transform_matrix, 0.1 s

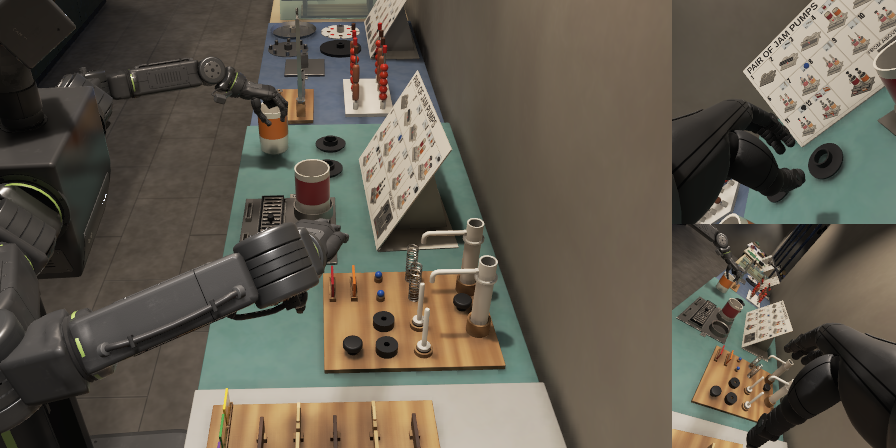R 475 -303 411, 11 32 -94, 30 89 34, 81, tips 13 -10 103, 18 89 104, 3 90 105, -11 90 102, -24 88 86. L 423 603 173, 35 -2 -94, -94 -3 -35, 24, tips 13 -21 105, 20 -58 105, 6 -58 105, -9 -34 56, -18 -32 50. Base. Camera 458 -961 957, 6 81 -58, 100 -8 -1
right matrix: -0.946 0.304 0.109 0.475 0.323 0.890 0.322 -0.303 0.001 0.340 -0.940 0.411; gripper: 0.081; thumb: 0.013 -0.010 0.103; index: 0.018 0.089 0.104; middle: 0.003 0.090 0.105; ring: -0.011 0.090 0.102; little: -0.024 0.088 0.086
left matrix: 0.019 -0.938 0.346 0.423 -1.000 -0.025 -0.015 0.603 0.023 -0.345 -0.938 0.173; gripper: 0.024; thumb: 0.013 -0.021 0.105; index: 0.020 -0.058 0.105; middle: 0.006 -0.058 0.105; ring: -0.009 -0.034 0.056; little: -0.018 -0.032 0.050
base: 0.000 0.000 0.000

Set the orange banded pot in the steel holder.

left matrix: 0.216 -0.921 0.323 0.406 -0.976 -0.208 0.059 0.659 0.013 -0.329 -0.944 0.170; index: 0.020 -0.058 0.106; ring: -0.009 -0.033 0.056; little: -0.018 -0.033 0.050
